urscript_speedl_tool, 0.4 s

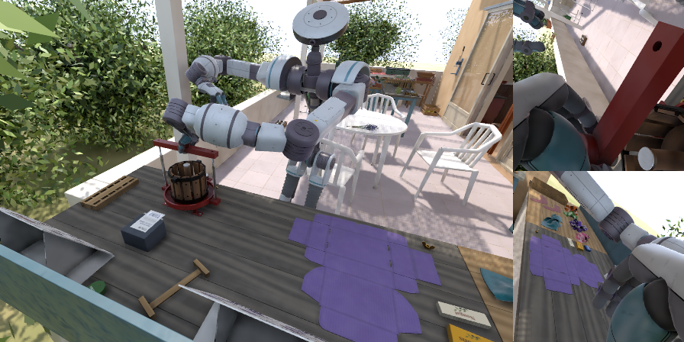R -170 342 1161, 19 95 -23, 62 -30 -73, 48, tips 21 24 153, 30 92 154, 6 93 155. L -307 442 970, -46 86 24, -43 2 -90, 27, tips 22 -35 153, 30 -83 154, 6 -82 155. Base. Camera 743, 2 49 87, 100 -4 0

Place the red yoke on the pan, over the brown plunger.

speedl(in_tool([0.000, 0.000, 0.000, 0.00, 0.00, 0.00]), a=5) # right
rq_move(151) # right
set_thumb([0.000, 0.000, 0.000]) # right
set_index([0.000, 0.000, 0.000]) # right
set_middle([0.000, 0.000, 0.000]) # right
speedl(in_tool([0.006, -0.002, 0.012, -0.01, -0.02, 0.01]), a=5) # left
rq_move(228) # left
set_thumb([0.000, 0.000, 0.000]) # left
set_index([0.000, 0.000, 0.000]) # left
set_middle([0.000, 0.000, 0.000]) # left
set_base([0.000, 0.000, 0.000])
